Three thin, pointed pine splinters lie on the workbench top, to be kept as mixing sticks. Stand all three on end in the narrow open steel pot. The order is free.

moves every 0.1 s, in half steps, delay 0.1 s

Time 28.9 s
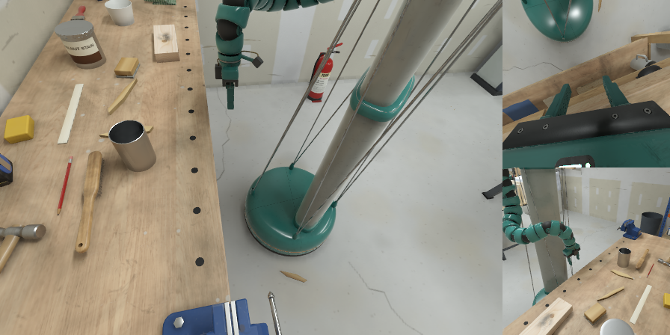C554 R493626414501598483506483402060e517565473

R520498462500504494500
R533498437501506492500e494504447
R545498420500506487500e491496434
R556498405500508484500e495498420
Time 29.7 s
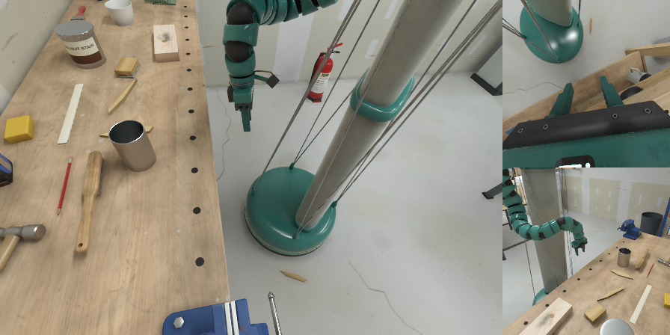C554 R509626386515597483494484401050e517566448

R582506411501510483500
R586506413503508485500
R587506415501508486500
R589508419503508485500
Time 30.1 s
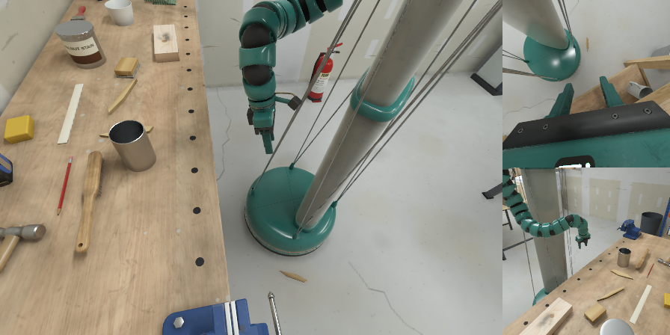C554 R526628366526595483486486402050e523569430

R592510423503508485500e545510427
R597508425503508485500e548506433
R596508428502510487500e553506433
R598506430501510486500e558510435
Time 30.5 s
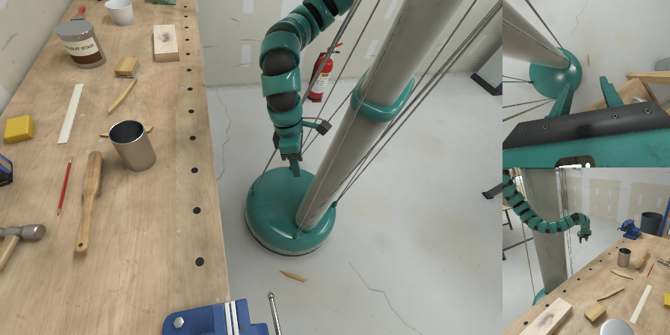C554 R546630349536592484478491403050e533572414

R600510435503508485500e561514440
R601508440504508486500e561508442
R605506441504508486500e561502445
R597508451504508486500e558502453
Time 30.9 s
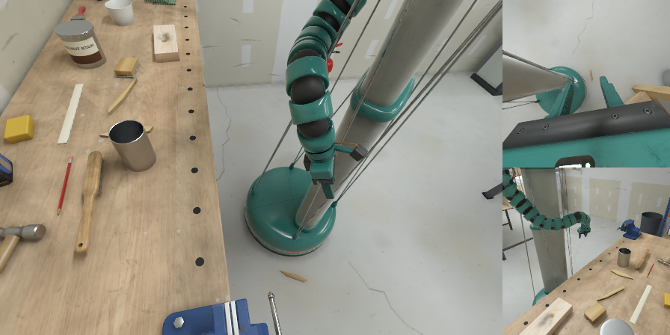C554 R568631335544588484472496404050e546574400

R585504458502508487500
R569502467501506492500
R554502477502504493500
R538500483500504494500
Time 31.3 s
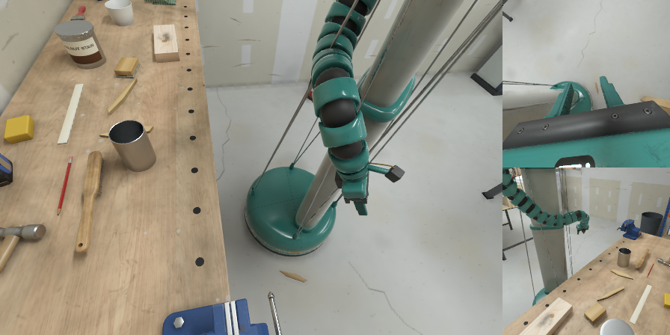C554 R587633325551584484467502406050e557574390

R525500489
R510500497
R503500500
hold
